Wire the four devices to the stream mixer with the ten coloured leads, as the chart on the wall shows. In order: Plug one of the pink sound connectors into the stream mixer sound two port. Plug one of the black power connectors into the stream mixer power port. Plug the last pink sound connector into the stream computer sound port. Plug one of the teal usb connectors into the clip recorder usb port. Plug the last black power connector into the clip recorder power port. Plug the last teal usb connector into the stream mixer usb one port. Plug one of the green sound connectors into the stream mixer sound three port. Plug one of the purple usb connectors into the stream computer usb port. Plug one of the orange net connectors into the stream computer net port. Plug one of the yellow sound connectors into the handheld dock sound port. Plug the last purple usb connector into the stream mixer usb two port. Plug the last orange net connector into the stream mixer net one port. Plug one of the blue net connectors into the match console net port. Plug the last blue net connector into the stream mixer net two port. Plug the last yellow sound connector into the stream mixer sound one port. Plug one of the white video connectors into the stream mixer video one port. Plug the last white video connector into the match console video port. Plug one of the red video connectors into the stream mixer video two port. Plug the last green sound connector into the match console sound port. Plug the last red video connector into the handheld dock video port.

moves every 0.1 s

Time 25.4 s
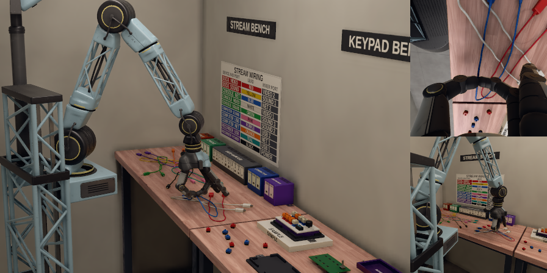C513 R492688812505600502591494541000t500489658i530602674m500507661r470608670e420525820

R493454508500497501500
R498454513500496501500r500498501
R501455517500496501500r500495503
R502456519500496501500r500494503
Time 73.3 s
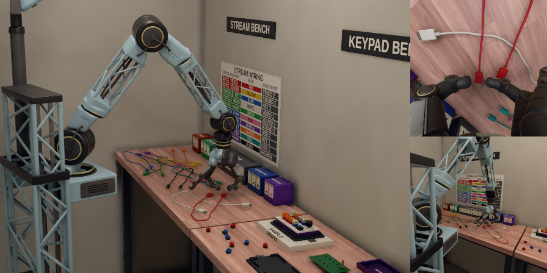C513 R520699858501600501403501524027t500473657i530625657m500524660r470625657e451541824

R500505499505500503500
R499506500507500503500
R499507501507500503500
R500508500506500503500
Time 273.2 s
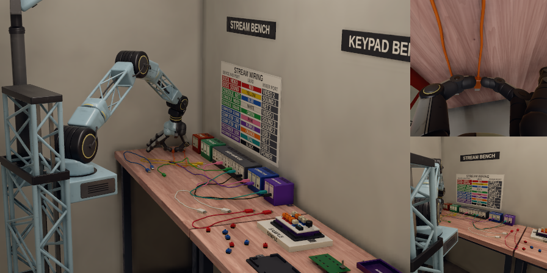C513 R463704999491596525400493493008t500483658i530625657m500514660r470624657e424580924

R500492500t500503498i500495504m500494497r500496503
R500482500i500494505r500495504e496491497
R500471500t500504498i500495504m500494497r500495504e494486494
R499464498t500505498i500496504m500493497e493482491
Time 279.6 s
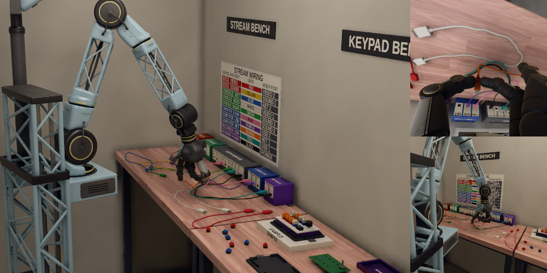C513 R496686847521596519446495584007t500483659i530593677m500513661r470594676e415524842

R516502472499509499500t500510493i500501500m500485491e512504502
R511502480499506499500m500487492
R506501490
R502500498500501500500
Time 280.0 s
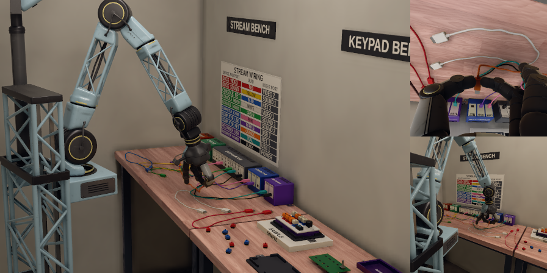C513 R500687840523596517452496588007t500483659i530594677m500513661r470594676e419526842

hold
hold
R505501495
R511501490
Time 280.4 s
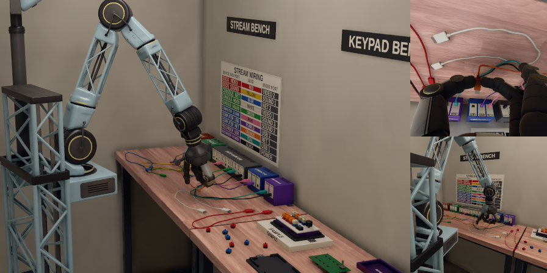C513 R502687839523596517452496588007t500483659i530594677m500513661r470594676e419526842

R517501485
R519500484
R517500486e513504494
R513501490e510503492
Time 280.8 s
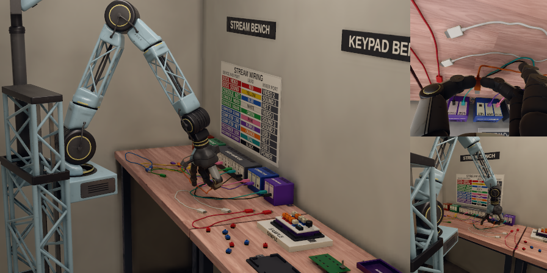C513 R509687833522596517452496588007t500483659i530594677m500513661r470594676e425528841

R506500494
hold
R500499500
hold
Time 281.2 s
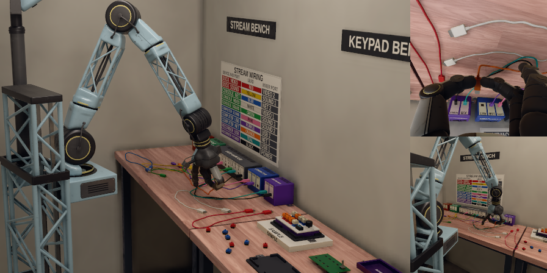C513 R509687832523596517452496588007t500483659i530594677m500513661r470594676e426528840

hold
hold
hold
hold
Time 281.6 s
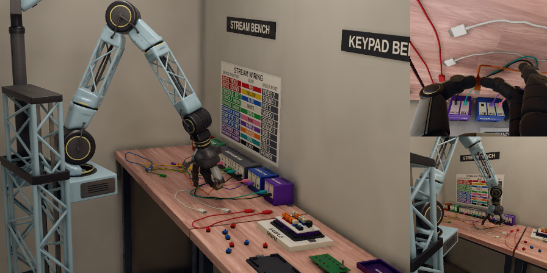C513 R509687832523596517452496588007t500483659i530594677m500513661r470594676e426528840

hold
R500500500
hold
hold
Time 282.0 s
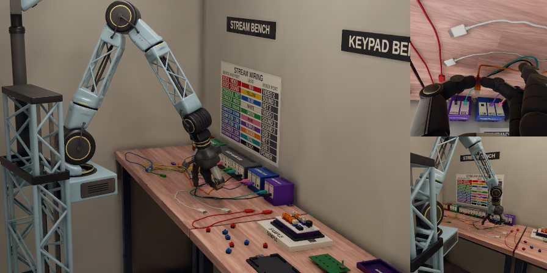C513 R509687832523596517452496588007t500483659i530594677m500513661r470594676e426528840

hold
hold
hold
hold
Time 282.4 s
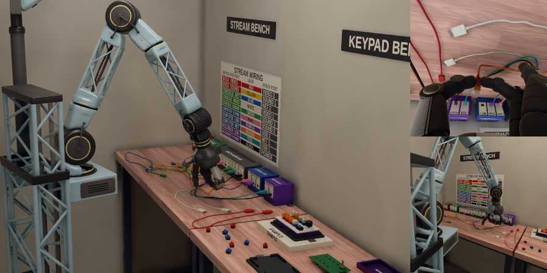C513 R509687832523596517452496588007t500483659i530594677m500513661r470594676e426528840

hold
hold
hold
hold
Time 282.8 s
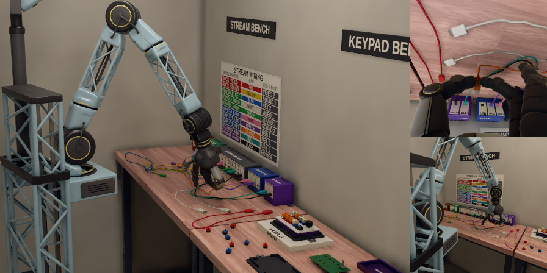C513 R509687832523596517452496588007t500483659i530594677m500513661r470594676e426528840

hold
hold
hold
R508500497
R517500496e512505498
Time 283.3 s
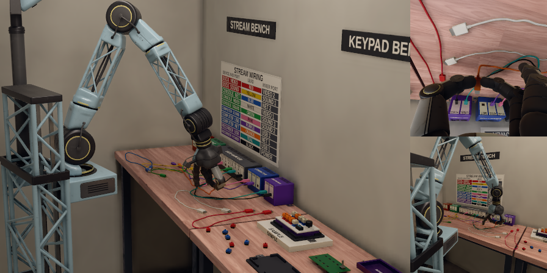C513 R512687832523596517452496588007t500483659i530594677m500513661r470594676e427528840

R527500500e517507498
R531501509500502500500
R531501527500504500500
R528503543500505500500t500511493m500485492
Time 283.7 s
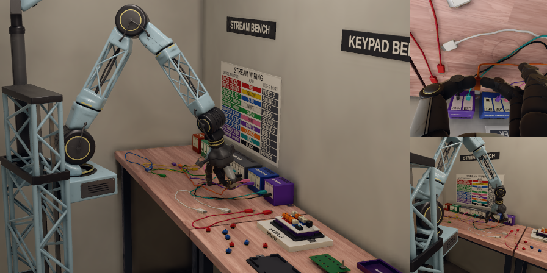C513 R524688838523596516455495589007t500483659i530594677m500513661r470594676e434532842

R526503550500505499500t500512492m500483490
R526505549500505499500t500514491m500480488
R527509540500504499500t500516489m500478485e515516529
R527512531t500517488m500475483e518517525
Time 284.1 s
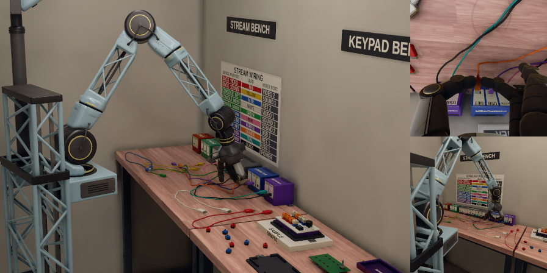C513 R535691856524596514461496592007t500483659i530594677m500513661r470594676e440537855

R521512518t500519487m500473481
R515510508
R507506502
Rt500516489i500499500m500477485r500499501
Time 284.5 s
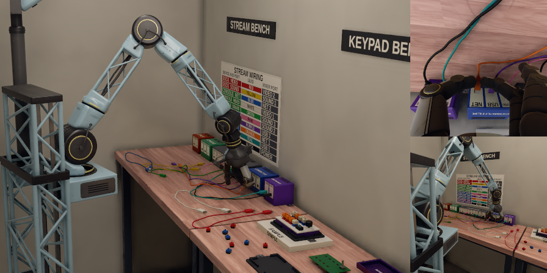C513 R541694860524596514461496592007t500483659i530594677m500513661r470594676e445542859

R500500500t500512491i500495502m500482489r500495502
Rt500509493i500496501m500487493r500496502
Ri500499500r500499500
Rt500510493i500502499m500485492r500501499
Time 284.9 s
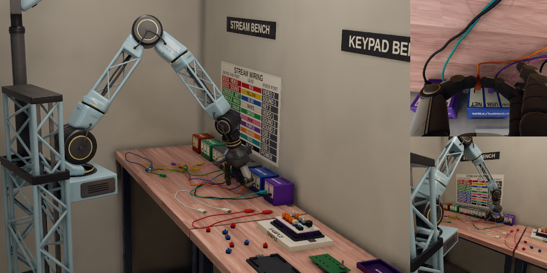C513 R541694860525596514461496592007t500483658i530591678m500513661r470592677e445542859

R500500499500501500500t500512492i500504499m500482489r500502499
Rt500511493i500502499m500483490r500501500
Rt500509494m500486492
hold
R500500500500500501500i500501500r500501500
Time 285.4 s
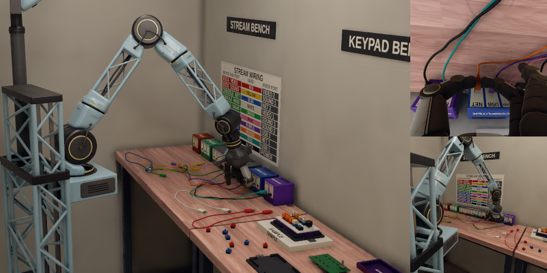C513 R541694860525596514462496592007t500483658i530593677m500514662r470593677e446542859

R501500501499500502500
R501500501499500503500
R502500501499500503500
R502499500499500503500
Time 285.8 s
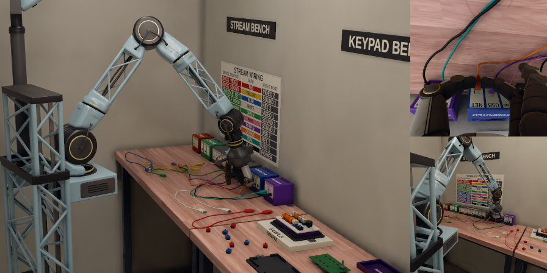C513 R541694860521597513462496592007t500483658i530594677m500514662r470594677e446544861

hold
R501500501499500502500
R502500501499500503500
R502501501499500503500
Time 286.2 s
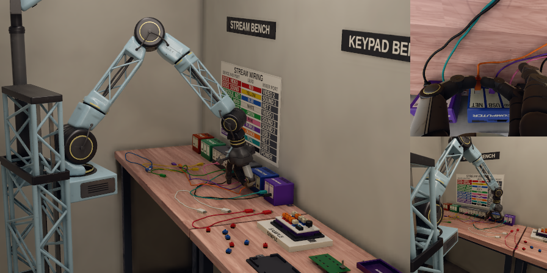C513 R542694860517598512462496592007t500483658i530594677m500514662r470595677e447545864

R501501501499500503500
R501500501499500503500t500510494m500484490
R502500501499500503500t500511493i500501500m500482488
R502500500499500502500t500509494i500499500m500486491r500499500
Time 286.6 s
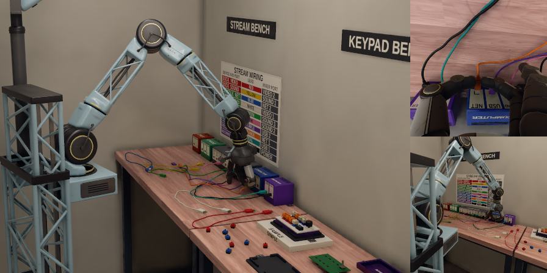C513 R542694860513599510462495592007t500483658i530595677m500514662r470595677e449547866

R502500500499500502500
R502500500499500503500t500510494i500499500m500484490
R501500501499500503500t500511493i500501500m500481488
R501500501499500503500t500513492m500479486
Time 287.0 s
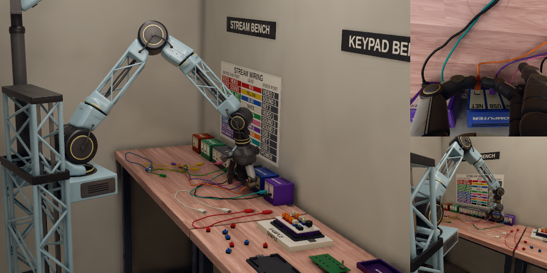C513 R543694861509599509462495592007t500483658i530594677m500513661r470595676e450549867

R501500501499500503500t500515491m500476484
R502501501499500503500t500512493i500499500m500481488
R502501500t500509495m500485491r500498501
R502500500499500502500t500510493m500483489r500499500
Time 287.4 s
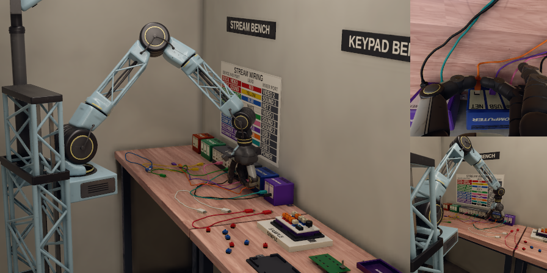C513 R543695861506599508462495592007t500483659i530593677m500513661r470595676e452550869

R502500500499501503500t500512492i500501500m500480487
R502500501499501503500t500514491m500478485r500499500
R502500500499500502500t500515490m500475483
R502501501t500517489m500473481
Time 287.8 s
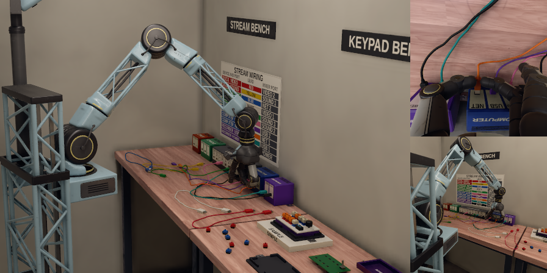C513 R544695861502600507463495593007t500483659i530594677m500513661r470595676e453552870

R502502501500500501500t500518488m500472479
R503502501r500499501
R503501501t500516490i500499500m500475483r500498501e502504505
R504500501m500475484e501504505
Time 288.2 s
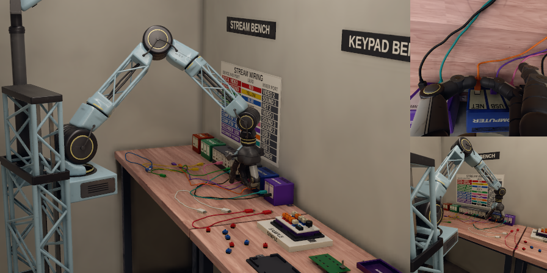C513 R545695861501600507463494593007t500483659i530594677m500513661r470596676e454554871

R504500502t500517489m500473482r500498501e502503503
R505500501500499500500t500519487i500501500m500471479
R506500502
R505501502
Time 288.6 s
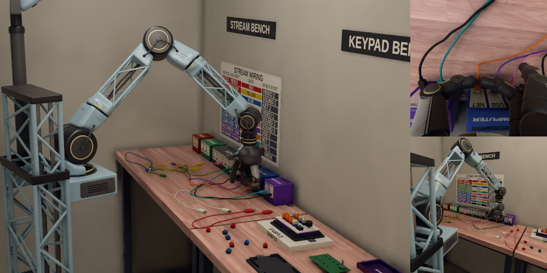C513 R546695861501600507462494592007t500483659i530595677m500513662r470596676e455554872

Rt500519488
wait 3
R504501502t500516490i500499500m500474483
Rt500514491m500477485
R503500501t500510494i500508496m500483489r500505497
R501499501t500503497i500519490m500494495r500512494
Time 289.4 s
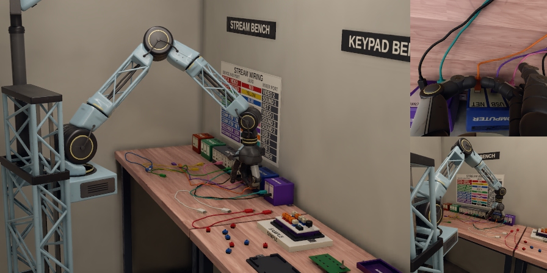C513 R546695861501600507462494592007t500484659i530595676m500514662r470597675e455554872

R500499501t500498499i500522487m500503498r500525484
Rt500497499i500518488m500504498r500518489
Ri500513490m500504499r500516488
Ri500510492r500509493
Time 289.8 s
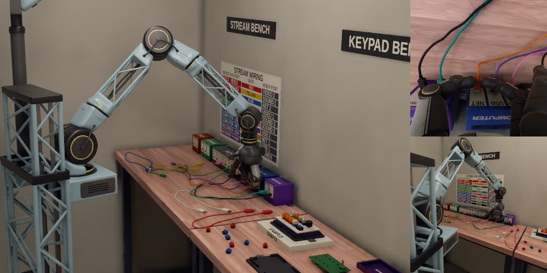C513 R546695862501600507462494592012t500481658i530619662m500517660r470619662e455554872

R499500500500500499500m500501500
R498500500500500497500
R497501500500500496500
R497501500500500497500
